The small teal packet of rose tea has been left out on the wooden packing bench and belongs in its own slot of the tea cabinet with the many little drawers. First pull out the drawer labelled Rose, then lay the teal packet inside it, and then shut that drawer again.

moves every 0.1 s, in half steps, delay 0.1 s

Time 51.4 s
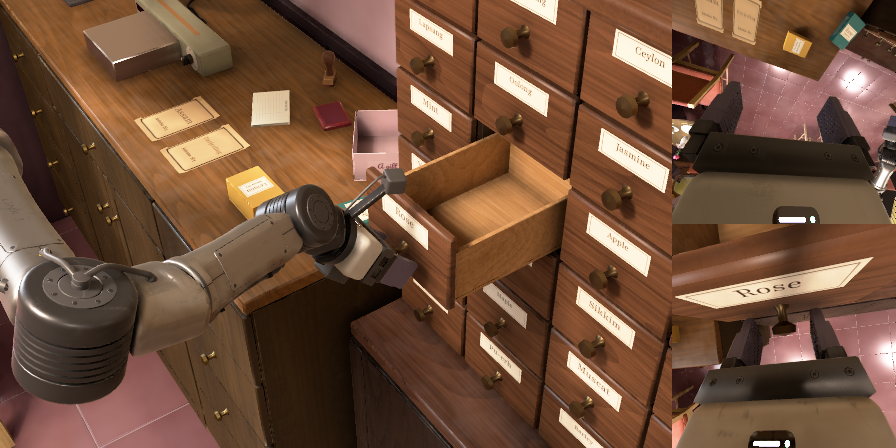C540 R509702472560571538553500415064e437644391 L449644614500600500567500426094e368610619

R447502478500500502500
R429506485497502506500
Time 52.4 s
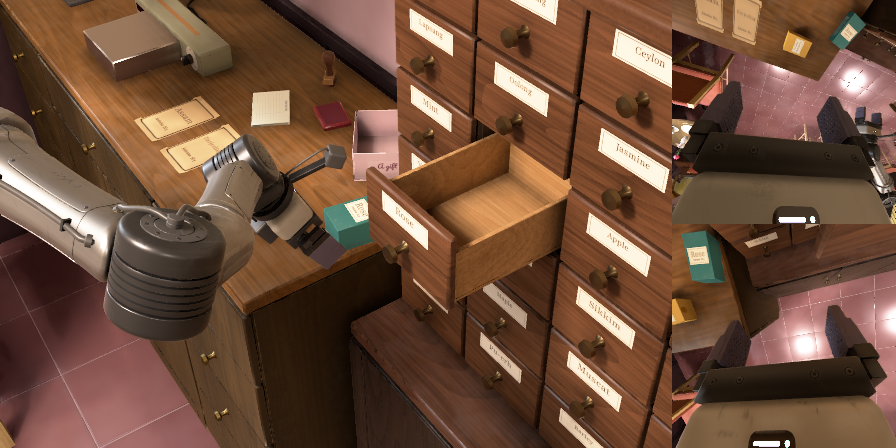C540 R483712498544586526548502412094e455643407 L449644614500600500567500426094e368610619

R493542590492504515500
R497548589491504517500
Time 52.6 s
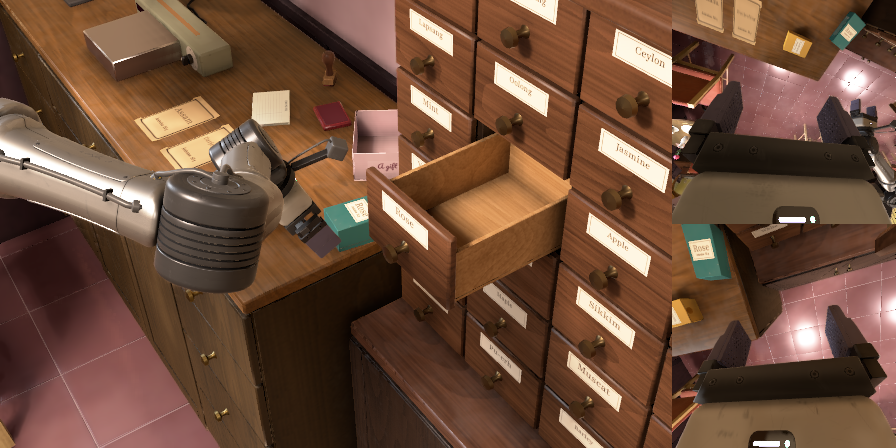C540 R481716508540589522546502411094e464642420 L449644614500600500567500426094e368610619

R503550587492504515500
R505552588494504515500
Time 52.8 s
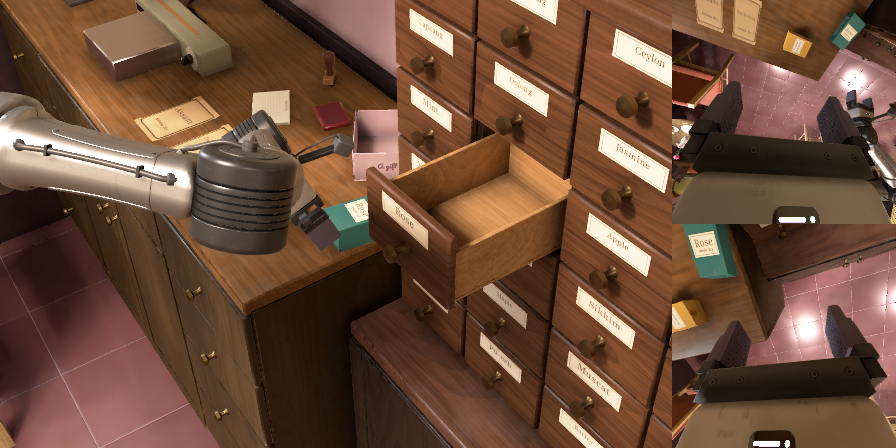C540 R481722518534592518544501410094e471643433 L449644614500600500567500426094e368610619

R507552586494504515500
R507552586494504513500
